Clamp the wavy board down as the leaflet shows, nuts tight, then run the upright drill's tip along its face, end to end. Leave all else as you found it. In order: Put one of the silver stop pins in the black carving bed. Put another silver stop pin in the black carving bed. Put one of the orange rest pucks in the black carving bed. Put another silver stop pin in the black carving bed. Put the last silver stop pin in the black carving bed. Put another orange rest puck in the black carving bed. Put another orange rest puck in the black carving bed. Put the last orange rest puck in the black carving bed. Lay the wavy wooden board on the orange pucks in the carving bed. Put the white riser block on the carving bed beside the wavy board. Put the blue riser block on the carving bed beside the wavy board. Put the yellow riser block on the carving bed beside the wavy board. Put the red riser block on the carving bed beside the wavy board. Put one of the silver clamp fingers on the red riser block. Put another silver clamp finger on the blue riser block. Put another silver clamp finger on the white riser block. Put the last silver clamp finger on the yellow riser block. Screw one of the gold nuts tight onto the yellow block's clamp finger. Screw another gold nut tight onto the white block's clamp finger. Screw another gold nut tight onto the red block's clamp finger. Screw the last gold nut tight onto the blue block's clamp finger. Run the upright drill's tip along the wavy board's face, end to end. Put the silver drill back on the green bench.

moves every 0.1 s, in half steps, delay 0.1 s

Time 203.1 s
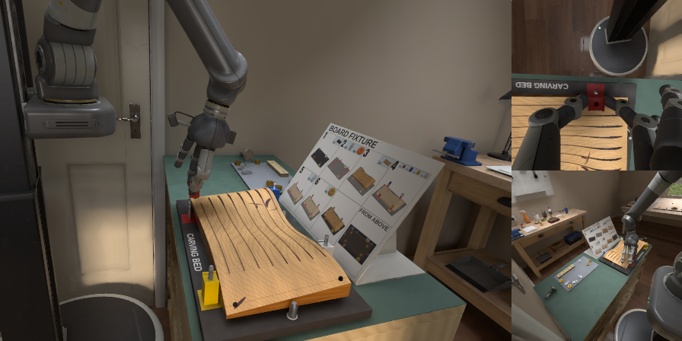C518 R465570433475597494469498595025t500475676i530611668m500523678r470611668e420426432

R496512499
R500510500
R500508502
R500510502
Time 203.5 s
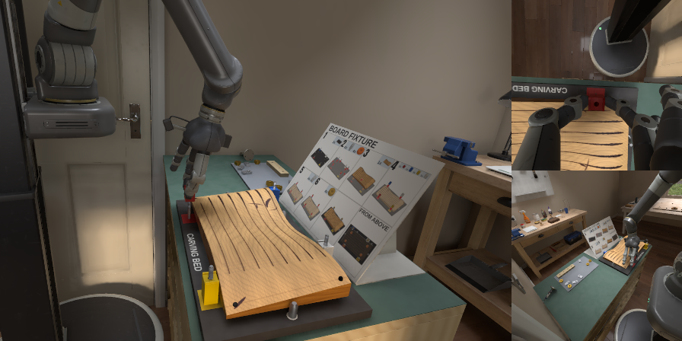C518 R463572432475597494468498595025t500475676i530611668m500523678r470611668e420427432

R500516500
R500524500
R500528500
R498530500
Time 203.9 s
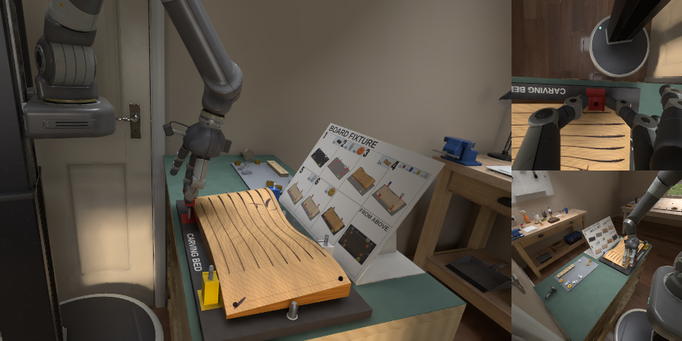C518 R463575432475597494468497595025t500475676i530611668m500523678r470611668e423429431

R500532500
R500532500
R500528500
R500522500
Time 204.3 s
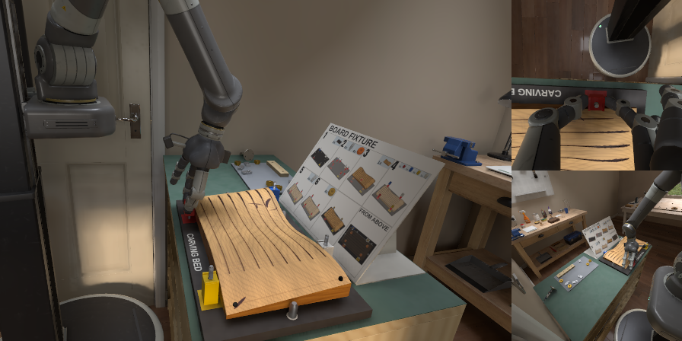C518 R463583432475597494468497595025t500475676i530611668m500523678r470611668e427433429

R500510500
hold
hold
hold
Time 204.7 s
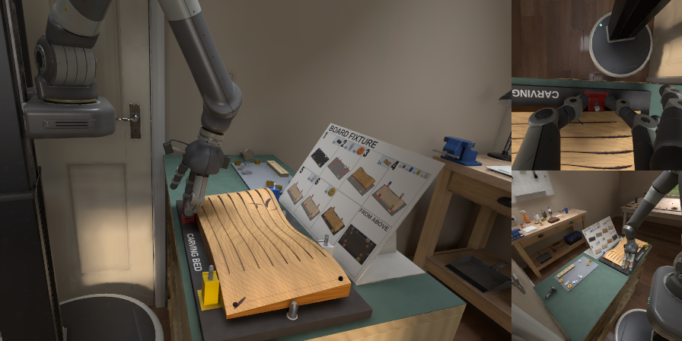C518 R463586432475597494468498595025t500474676i530611668m500523678r470611668e429435428

hold
Rt500502499m500498499
Rt500501500m500499500
Rt500498500m500501500
Rt500497500m500503500
Rt500496500m500504500
Rt500496500m500504500
Ri500505497r500505496
Ri500509493r500509493
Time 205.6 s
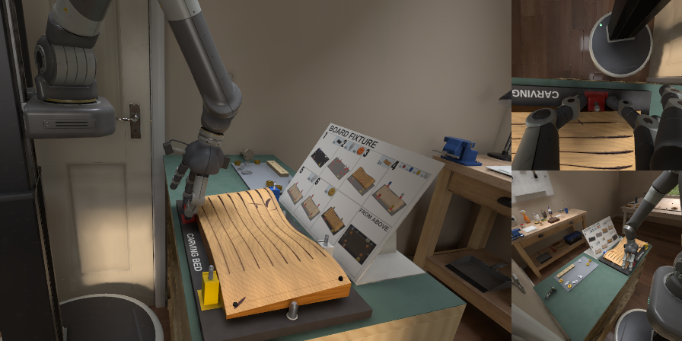C518 R463586432475597494468498595034t500470676i530611667m500527678r470611668e429435428

Ri500510492r500511492
Ri500508493r500509493
Ri500506495
Rt500501500r500502498
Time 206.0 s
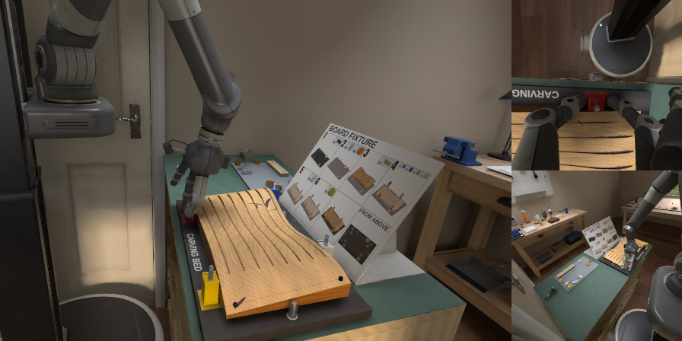C518 R463586432475597494468498595036t500469676i530622659m500528678r470623659e429435428

Rr500504496
hold
R500482500
R500452500e468472505
R485440505
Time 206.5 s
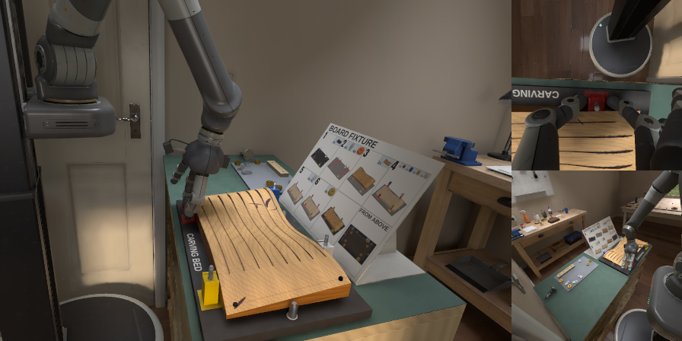C518 R463584432475597494468497595035t500470676i530624657m500528678r470621660e428434429

R457450511i500501500
R469470508
R517488494
R541500489
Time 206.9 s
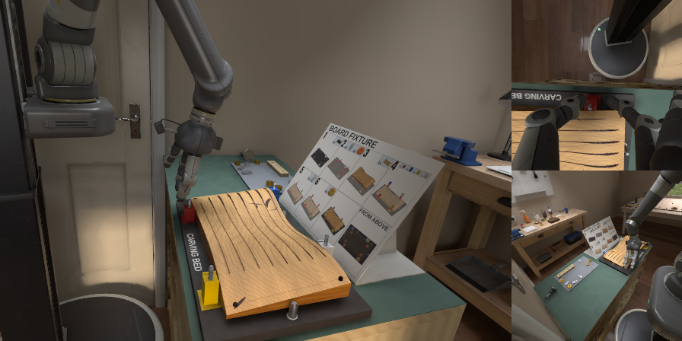C518 R458574434476597494468498595035t500470676i530625656m500528678r470621660e419426432

R527502492
Ri500502498
hold
hold
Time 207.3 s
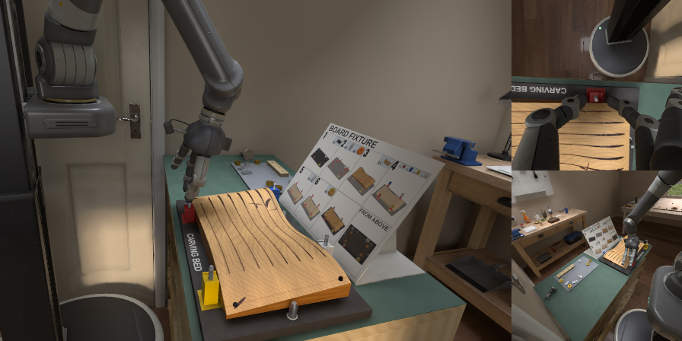C518 R463573432475597494468497595035t500470676i530623659m500528678r470621660e421428431

Rt500497501m500503501
Rt500482505m500518504
Rt500459505m500540504
Rt500444500m500553500
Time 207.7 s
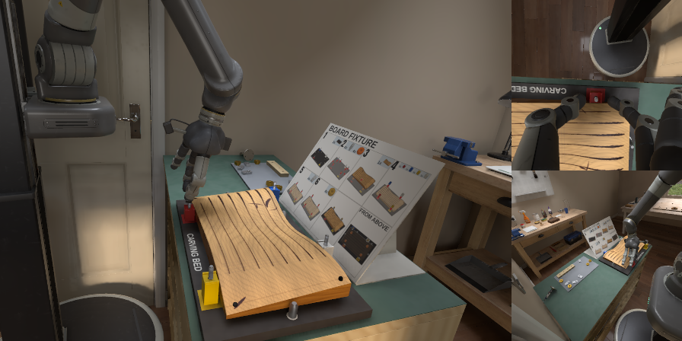C518 R463573432475597494468498595043t500466678i530623659m500533680r470621660e421428431

Rt500453495m500544496
Rt500470493m500526494
Rt500487495
hold
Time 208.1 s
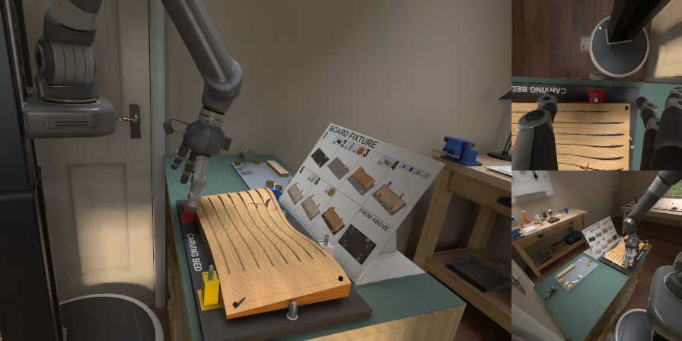C518 R463573432475597494468498595151t500413678i530623659m500587680r470621660e421428431

hold
R502488508t500507499i500502498m500492500r500503497
R504480518500496500500t500511499m500487500
R507484535502492498500t500511499m500488500
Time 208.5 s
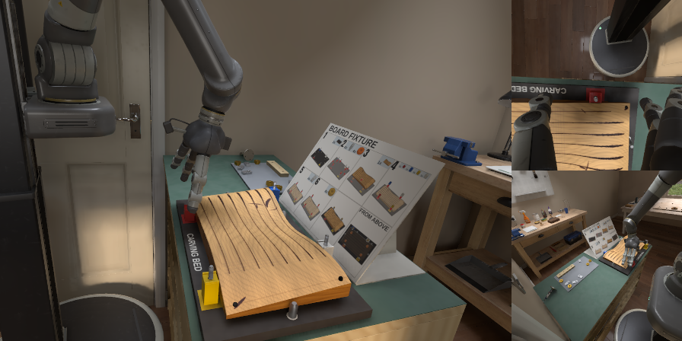C518 R463573432475597494468497595152t500408676i530623659m500590678r470621660e421427431

R510494549502488498500t500509499m500489499r500504496
R513500552502486498500t500508500m500488500
R513500554502488498500t500507500m500488500
R513500554502488498500t500507500m500487500
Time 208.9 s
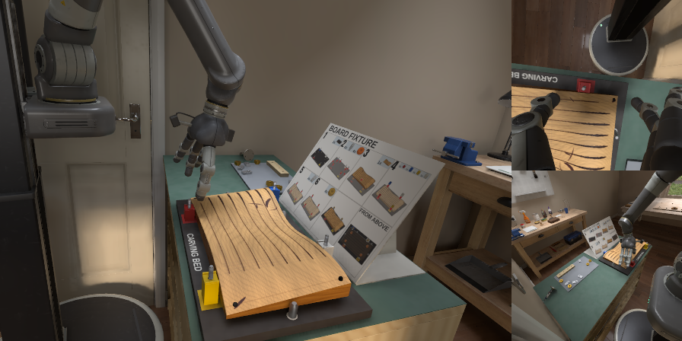C518 R466571442477597493460497592125t500423676i530622660m500571678r470620661e421426435

R513500554501486496500t500507500m500488500
R513500554501486496500t500507500m500488500
R511500553502488498500t500508499m500488500
R511500553504488497500t500509500m500488497
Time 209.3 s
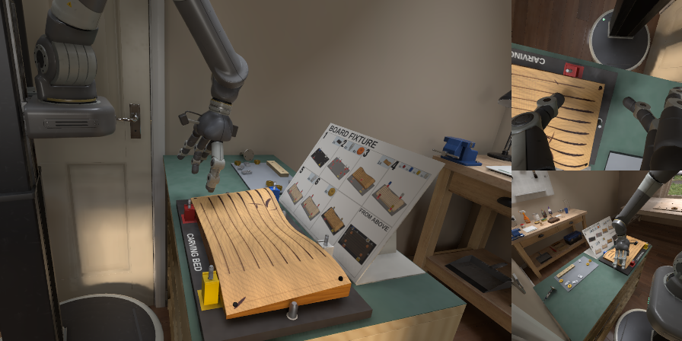C518 R468571452480598491452498588105t500430676i530622660m500558678r470620661e424426440

R513500554504488497500t500510500m500488492
R513500554502486498500t500510500m500487486
R513500552502486498500t500510500m500488486
R513500552504488497500t500510500m500489490
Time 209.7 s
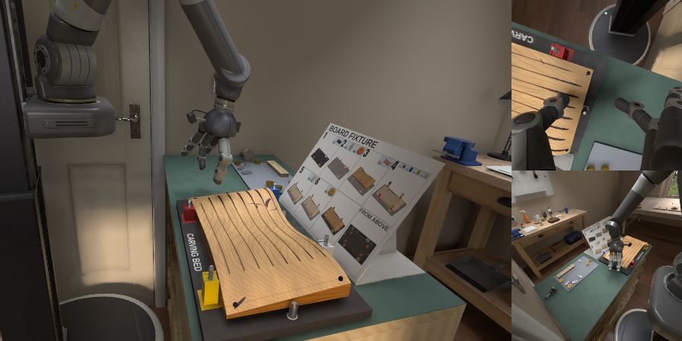C518 R472571466483598491443498582076t500441676i530622660m500540670r470620661e427427444

R513500554504488497500t500509498m500490496
R513500554503488495500t500512490m500491498e515508511
R511500555503486495500t500512486
R511498553504486497500t500512484m500496499
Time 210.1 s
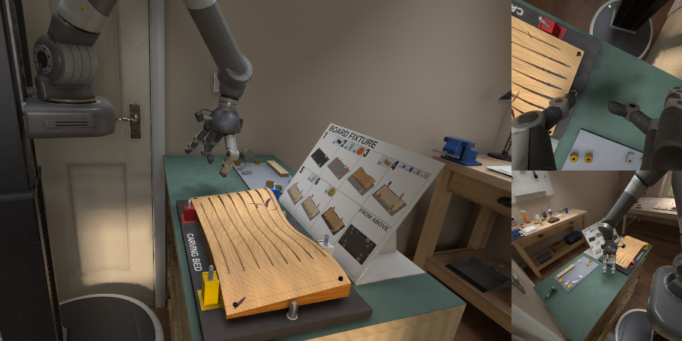C518 R475571478486599491435498576051t500453674i530622660m500527661r470620661e430428448

R513498552502488498500t500511489m500498500
R513500554502488498500t500508494
R513500554504486497500t500507499
R513500552504486497500t500505501
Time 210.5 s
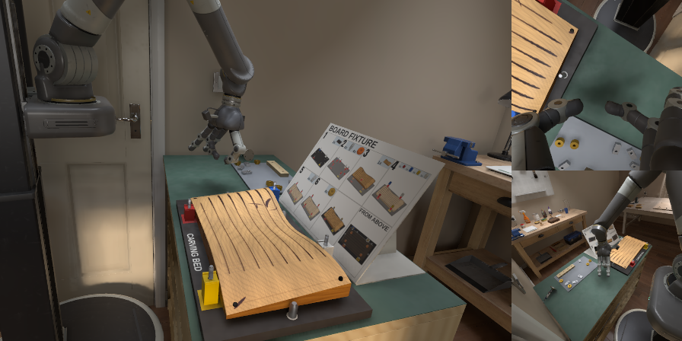C518 R477571490489599491428498569033t500467657i530622660m500523660r470620661e434430452

R513500552504488497500t500506501
R513500554504488497500t500503500i500502498m500498499r500504497
R513500552504488497500t500503500i500503497m500499500r500505496
R513500552504486497500t500500499i500502498m500498499r500504497
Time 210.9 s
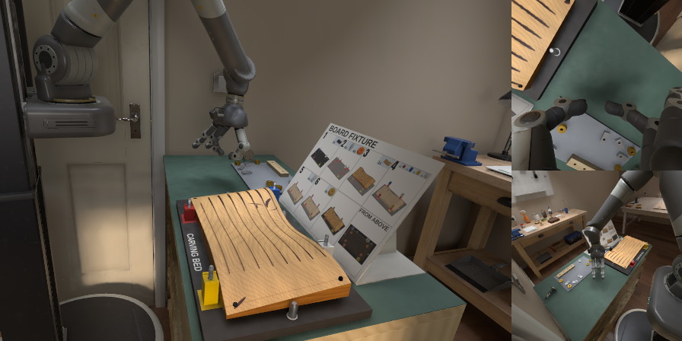C518 R480570500491599492422498562027t500473658i530622660m500523660r470620661e438432456

R513500552504486497500t500501499i500499500m500497499r500499501
R513500554504488497500t500501500i500505496m500501500r500501499
R511500555504488497500i500505496
R513498552504486497500i500508493m500502501
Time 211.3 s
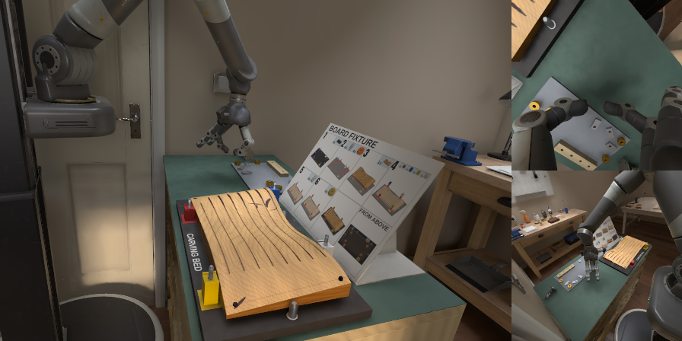C518 R483571513493600494415498553023t500474657i530619662m500521659r470623659e441435461

R513500552504486497500i500503497r500502498
R513500552504488499500i500501499
R513500552502488500500
R513500552504486497500r500503497
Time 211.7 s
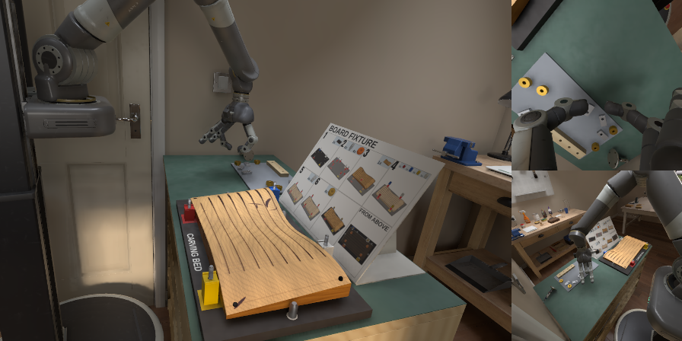C518 R486570525495600496410498544025t500475658i530624657m500523660r470623659e445438466

R513500554504486497500
R513500552504488499500
R513502552504488499500
R513508552505484497500
